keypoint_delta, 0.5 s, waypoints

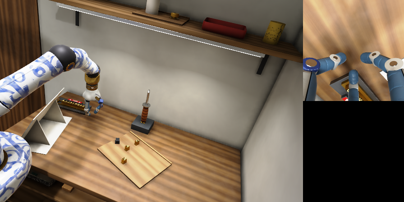R -218 736 1063, 0 100 2, -97 0 -23, 29, tips 0 -23 146, 19 11 146, -20 12 146. Base. Camera 801, 8 50 86, 99 -17 0

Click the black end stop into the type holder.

R651507371503500470497499527t500500500i500500500m500500500 B500500500
